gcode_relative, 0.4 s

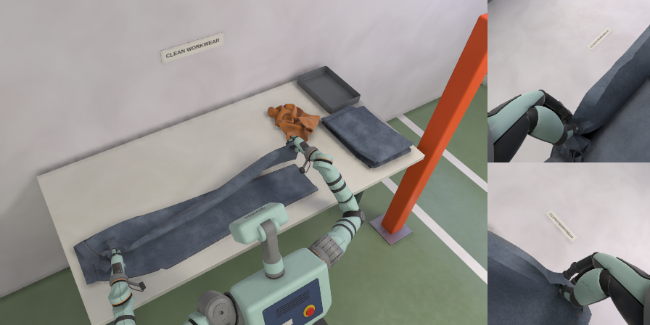R 630 -413 170, 70 4 -71, 71 4 70, 0, tips 14 37 102, 22 46 105, 3 47 104. L 567 427 49, 75 -15 -64, -63 13 -77, 0, tips 13 -37 102, 15 -51 106, 3 -49 104. Base. Camera -381 489 1554, 55 -36 -75, -52 -85 3

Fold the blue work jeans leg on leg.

T1 G91 G1 X0.3 Y-0.1 Z-0.1
T2 G91 G1 X-0.1 Y-0.3 Z0.3 A0.0 B0.0 C0.0 S0.0
